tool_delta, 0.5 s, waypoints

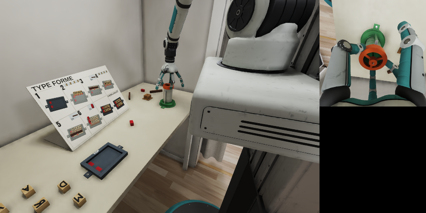R 64 326 915, 0 100 0, -33 0 95, 67, tips 0 -41 146, 89 -29 145, 24 34 146, -24 34 146, -89 -29 145. Base. Camera 1316, 1 47 88, 100 -2 0

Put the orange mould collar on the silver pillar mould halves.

R500499508500500500501t500499500i500500500m500501500r500501500l500500500 B500500500
